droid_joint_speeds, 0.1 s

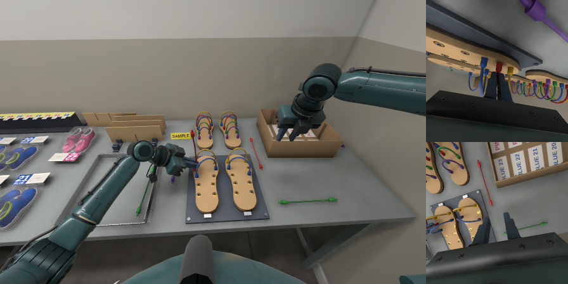R joints 105 56 -105 105 84 -75 -125, 507 -269 203, 28 -1 -96, -8 -100 -1, 30. L joints 32 20 -33 88 67 -65 -44, 531 32 67, 26 -73 -63, 95 32 1, 4. Torso joints 444. Base. Camera 111 -6 540, 75 -5 -66, -7 -100 0

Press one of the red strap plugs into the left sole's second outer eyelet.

[0.00, 0.00, 0.00, -0.01, 0.00, 0.00, -0.01, 0.73, 0.03, -0.01, -0.04, -0.07, 0.00, -0.03, -0.03, 1.00, -0.002, 0.000, 0.000, 0.00]
